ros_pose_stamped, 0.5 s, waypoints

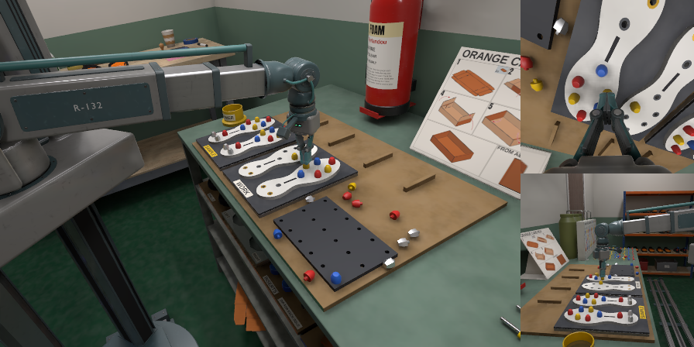R 431 499 66, 0 1 -100, -100 10 0, 0. Base. Camera 740 -208 525, -46 70 -54, 87 47 -12
pose: {position: {x: 0.4314, y: 0.4985, z: 0.0664}, orientation: {x: -0.673, y: 0.740, z: 0.002, w: 0.004}}
gripper: {position: 0.0000}
base: {forward: 0.0000, left: 0.0000, turn_left: 0.000}

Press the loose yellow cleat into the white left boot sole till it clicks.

pose: {position: {x: 0.4466, y: 0.4735, z: 0.0880}, orientation: {x: -0.674, y: 0.738, z: 0.001, w: 0.013}}
gripper: {position: 0.0286}
base: {forward: 0.0001, left: 0.0000, turn_left: 0.000}
